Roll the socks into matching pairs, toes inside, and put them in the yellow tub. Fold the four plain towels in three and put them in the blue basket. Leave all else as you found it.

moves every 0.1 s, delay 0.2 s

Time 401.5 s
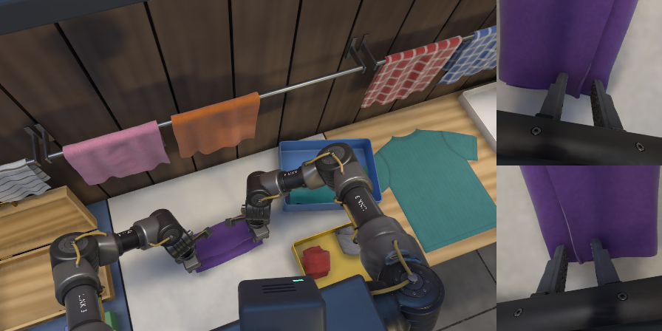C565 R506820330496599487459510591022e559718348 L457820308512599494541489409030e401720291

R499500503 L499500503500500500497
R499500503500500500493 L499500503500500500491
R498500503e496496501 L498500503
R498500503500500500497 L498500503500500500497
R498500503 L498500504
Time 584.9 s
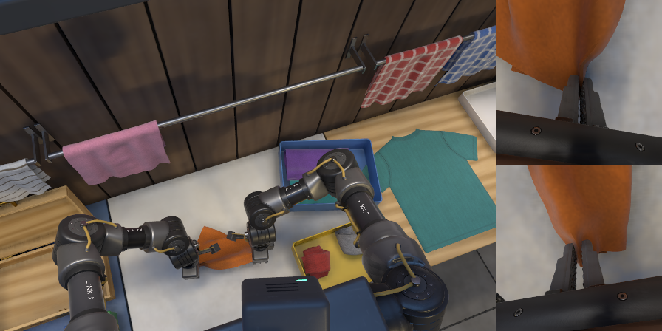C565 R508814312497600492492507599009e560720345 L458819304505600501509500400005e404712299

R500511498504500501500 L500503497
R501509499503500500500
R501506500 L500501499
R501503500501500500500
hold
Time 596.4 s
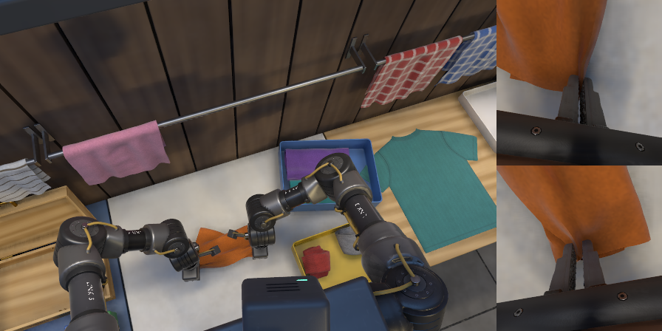C565 R508820321496600505492495600010e559723344 L458821303505600501509500400005e404714299

hold
hold
hold
R500500500500500500490
hold
hold
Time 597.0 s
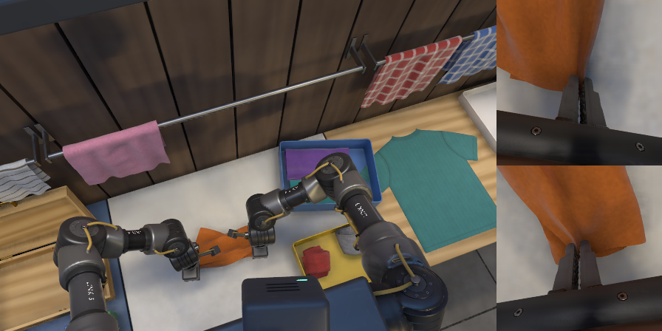C565 R508820321496600505492495600004e559722344 L458821303505600501509500400005e404714299

hold
R499495501500498501500 L500495501501498500500
R499489502501495501500 L499489503502495500500
R498483503501492502500 L498482505503492500500
R497478503501490502500 L497477506503490499500e491485502
R496474504501489502500 L496473507503490499500
R496471505502489502500e499477512 L496470508504490499500
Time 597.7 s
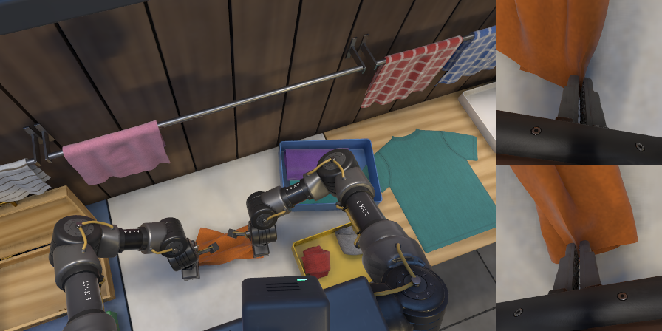C565 R507815322494600506484493599004e560720345 L457815304505600504516503401005e402712299

R496470506502491502500 L496469508505492500500
R496468507502493503500 L496467509505494500500
R495466509502496503500 L496465511506496500500
R495465510503498503500 L495464512506498500500
R494462512505498503500 L494462513506500501500e496470506
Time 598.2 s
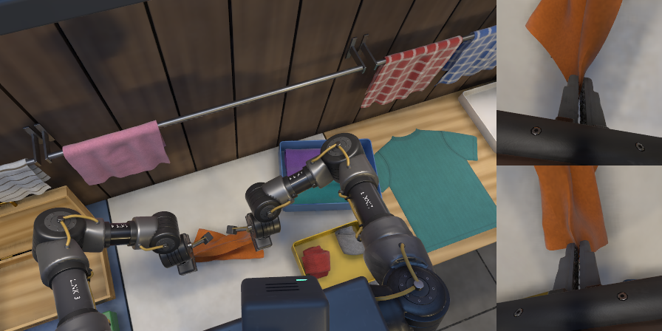C565 R505800325488599508470489595004e561709351 L455800308505599512530510405005e397702300

R494458515506498503500e495464511 L493459514507500501500e496464507
R492455518506499504500e491451511 L494456516507500501500
R492454519507499504500e493451510 L493455517507500501500
R492454519507499504500e495453507 L492454519508500501500
R491455520507499504500e494450503 L492455519508499501500
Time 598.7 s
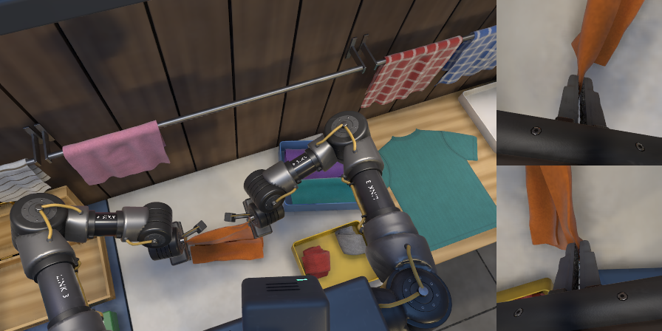C565 R501777333481597517469478592004e559688357 L452777317504597525530523407005e394682303

R491457520507500503500e493451503 L492457519507499501500
R491459521507500503500e497457500 L492459519507500501500
R490461522507500503500e500467499 L491461521507500502500
R491463523508500503500e502471498 L491464522507500502500
R490461525508500503500 L490462525508500503500
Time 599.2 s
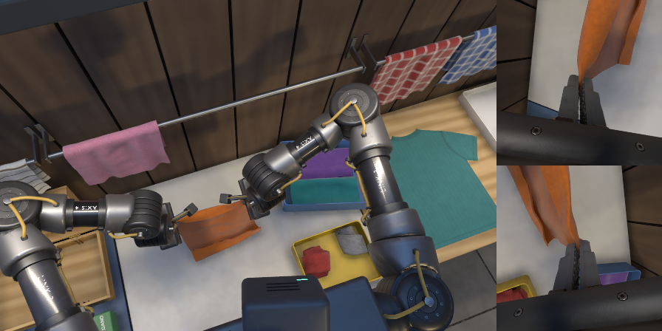C565 R497758342476593527470466589004e557669358 L448758325503593536530534411005e391667302

R489462527508500503500 L489462527508500503500
R488463527508500502500e503471496 L489463527508500503500
R488465527508500502500e499465493 L488465527507500503500
R489468525507500502500e501468493 L489467525507500502500
R490471523507500502500e503478495 L490471523506500502500
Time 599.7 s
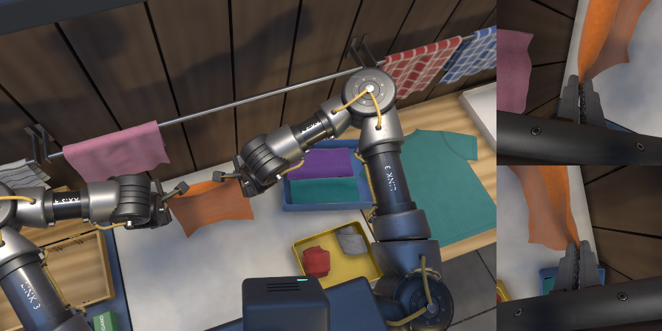C565 R492737356472587540472453583004e559651356 L442737340498587549528547416005e389651297

R492477518506500502500e504486497 L492477519505500502500
R495482514504500502500e502490497 L494483514504500502500
R498491508502500501500 L497491508
hold
L500499500
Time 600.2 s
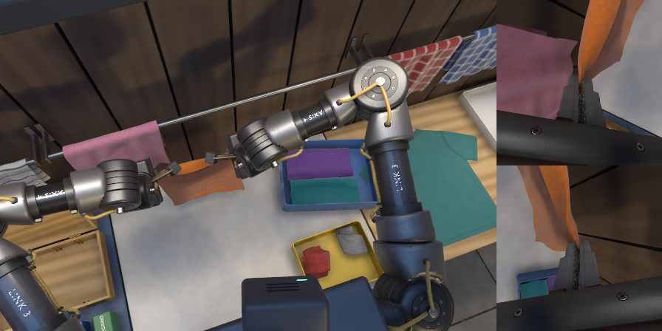C565 R488727365469583546473446579004e560643354 L439727348496583555527554420005e387646294

hold
hold
hold
hold
hold
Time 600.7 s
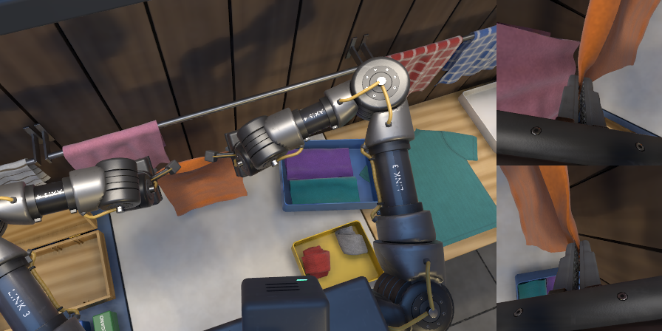C565 R488727365469583547473446579004e560643354 L438727348496583555527554420005e388646294

hold
R499505501501500500500 L499506501501500500500
R498511503 L498512503502500500500
R498518505502500501500 L497518505
R497522507503500501500 L497522507502500501500
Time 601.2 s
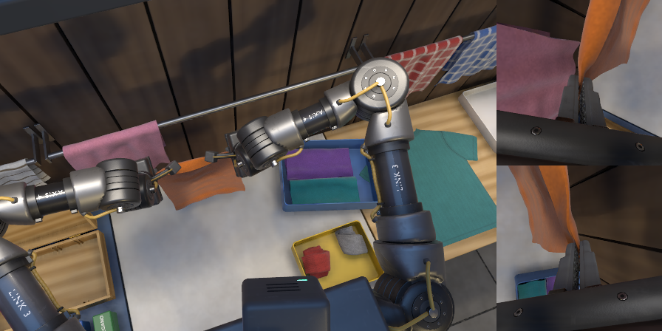C565 R488729365470583547473445579004e559645354 L438729348496583556527555421005e387648295

R498524506 L498524506502499501500
R499523503 L499523503
R502521497 L502520497500500500500
R504519490498500500500 L504519490498500499500
R507518483496500499500 L507518483496500498500
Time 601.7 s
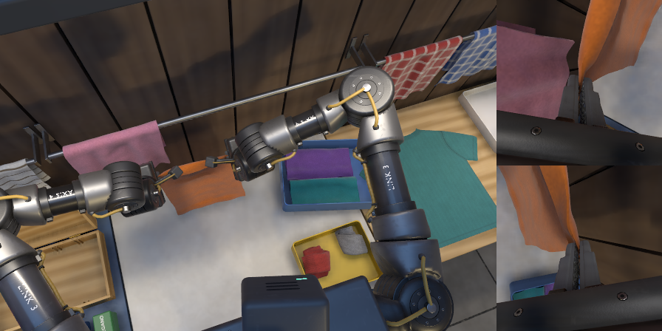C565 R487740367469582549473443578004e558655357 L437740351495582557527556422005e387658297

R509519479495500498500e497507501 L509519479495500498500e504507504
R510522476495500498500 L510522476495500498500
R511525475495500498500 L511525475495500499500
R512527473495500498500 L511527473495500499500
R512530471494500498500 L512530471495500498500
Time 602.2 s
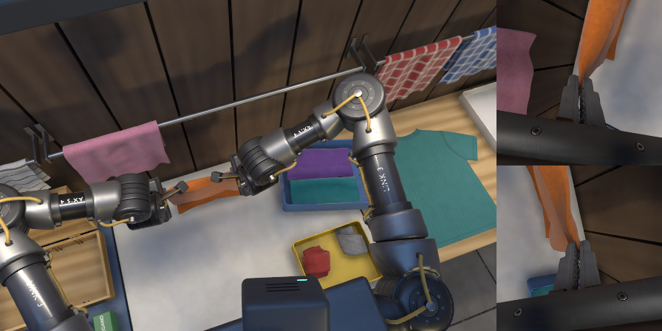C565 R491751357471586542472450582004e556661357 L442751340497586551529549418005e389663300

R513532469494500498500 L513532469494500498500
R513533469494500498500 L514533468494500498500
R514533468494500498500e493525498 L514533468494500498500
R514533468494500498500 L514534468494500498500e512528506
R514534467493500498500 L514534467494501497500e508529502
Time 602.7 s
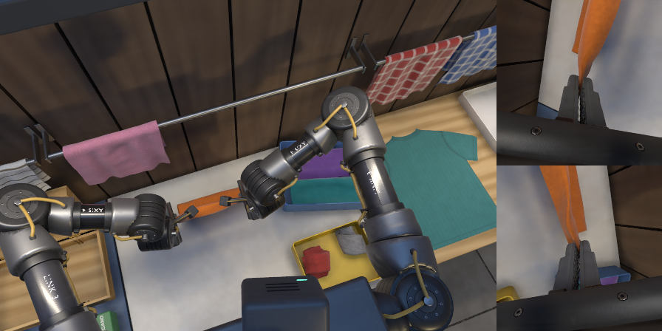C565 R497765344474590535471458586004e554671357 L447765327500590543530542414005e392673303

R515536465492499498500 L515535465493501497500
R516537463491499498500 L515537463492500496500
R517538462491500498500 L516538462491500496500
R516537463491500498500 L516537463492500495500
R514534466491499499500 L515534466493501495500
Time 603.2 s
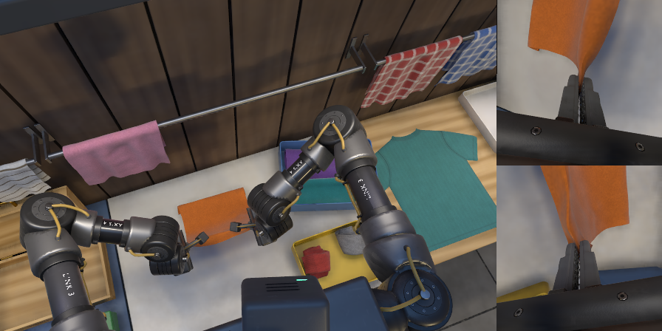C565 R505785325477595521469472591004e553691356 L456785308505595531531528409004e397693303

R512527472493499499500e513528494 L511527472494501496500
R510521478494500499500e510521495 L509521478495500497500
R505511488e505511497 L506511488
R502504496e503504499 L502504495
Re501500500
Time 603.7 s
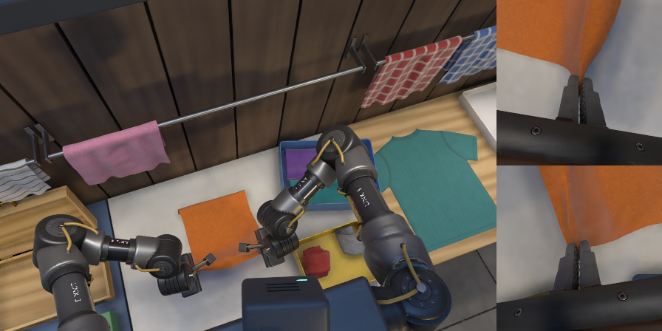C565 R510797312479597511468482593004e558703353 L461797295511597522532518407004e396706298

hold
R500500499
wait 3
L500499501
hold
hold
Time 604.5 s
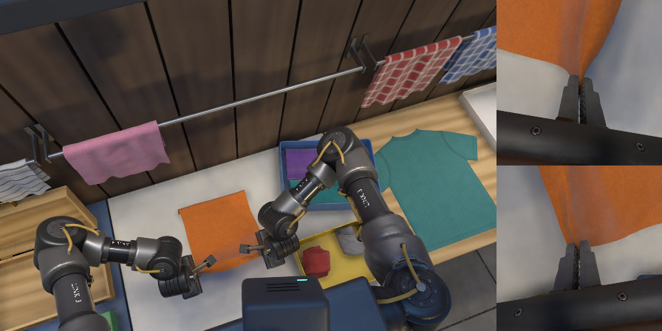C565 R511797312478597511468483593004e558704352 L461797295511597522532518407004e396707297

hold
R502502495499500500500 L502503495499501499500
R504506490497500501500 L504506491498501498500
R506509485496500501500 L506509486497500498500
R507510483495499500500 L507510483496500497500
R508510481494499500500 L508510481496500497500e497513491
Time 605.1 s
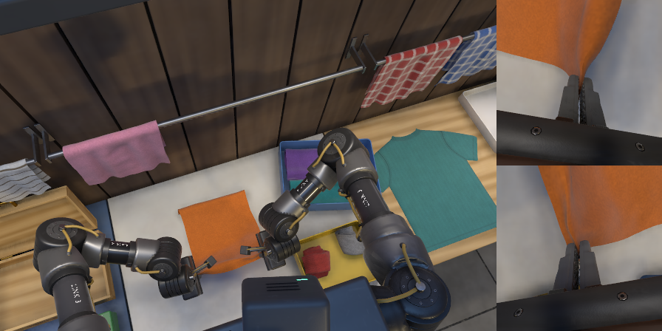C565 R511799310478597509468484593004e560706352 L462798293512597521532516407004e396709296

R508510482494500500500 L508510480496500496500e497511491
R508508482495500500500 L508508481496500497500e498510493
R508506482495500500500 L508506482495500497500e499509493
R508505481495500499500 L508505482495501497500e500509494
R508505482495500499500 L507505482495501497500
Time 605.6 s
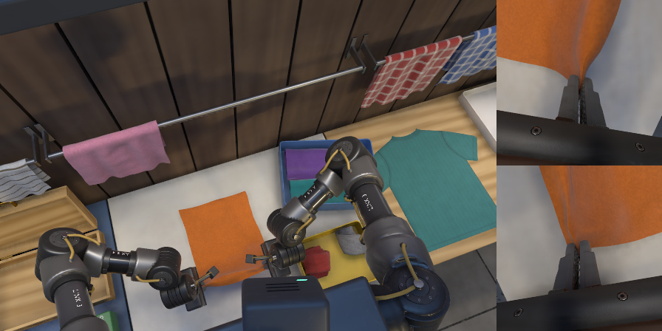C565 R515804300478597500468493594004e566714349 L466803284518597514533508406004e395716291

R506504485495500499500 L506504484496500498500
R505502489496500500500 L505502489497500498500
R503501494e500499499 L503501494
Re497498500
hold
